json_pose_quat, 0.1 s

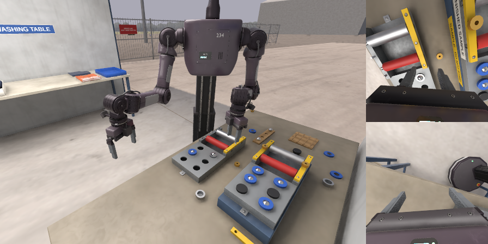R 490 -394 166, 0 0 -100, -93 38 0, 110. L 361 108 151, 0 -1 -100, 92 39 0, 54. Base. Camera 1076 -111 619, -88 -4 -48, -4 100 0
{"right": {"position": [0.490, -0.394, 0.166], "rotation": [0.000, -0.558, 0.830, 0.001], "gripper": 0.110}, "left": {"position": [0.361, 0.108, 0.151], "rotation": [0.002, 0.552, 0.834, -0.003], "gripper": 0.054}, "base": [0.000, 0.000, 0.000]}

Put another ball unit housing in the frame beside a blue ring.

{"left": {"position": [0.384, 0.167, 0.151], "rotation": [-0.001, 0.532, 0.847, -0.002]}}
